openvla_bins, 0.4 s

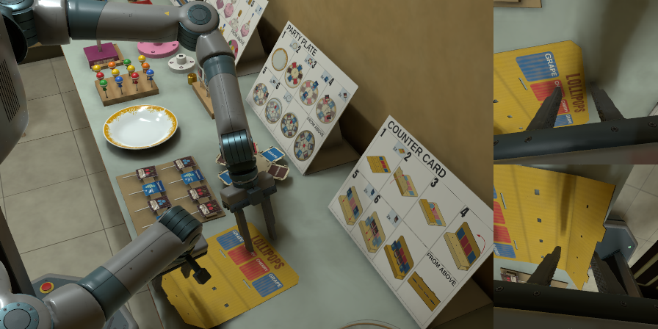R -170 256 1277, -17 52 84, -84 36 -40, 60. L 35 190 1429, 22 89 40, 85 -38 37, 58. Base. Camera 1091, -1 -76 -65

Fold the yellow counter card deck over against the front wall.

135 137 142 128 127 129 33 128 128 128 128 128 128 118 128 128 128
